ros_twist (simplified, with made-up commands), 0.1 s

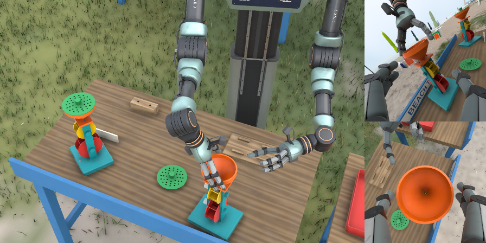R 630 -115 1059, -6 47 -88, 99 10 -1, 126, tips 0 -73 145, 12 71 146, -12 71 146. L 552 15 1019, 42 -90 -10, -78 -30 -55, 110, tips 0 64 145, 12 -62 147, -12 -63 147. Base. Camera 1485 -106 2153, -69 -10 -72, -13 99 -1

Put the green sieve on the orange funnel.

right_twist: {linear: {x: 0.009, y: -0.048, z: 0.085}, angular: {x: 0.00, y: 0.00, z: 0.00}}
right_gripper: {position: 0.126}
right_thumb: {thumb_x: 0.000, thumb_y: 0.000, thumb_z: 0.000}
right_index: {index_x: 0.000, index_y: 0.000, index_z: 0.000}
right_middle: {middle_x: 0.000, middle_y: 0.000, middle_z: 0.000}
left_twist: {linear: {x: 0.000, y: 0.000, z: 0.000}, angular: {x: 0.00, y: 0.00, z: 0.00}}
left_gripper: {position: 0.110}
left_thumb: {thumb_x: 0.000, thumb_y: 0.000, thumb_z: 0.000}
left_index: {index_x: 0.000, index_y: 0.000, index_z: 0.000}
left_middle: {middle_x: 0.000, middle_y: 0.000, middle_z: 0.000}
cmd_vel: {linear: {x: 0.000, y: 0.000}, angular: {z: 0.00}}
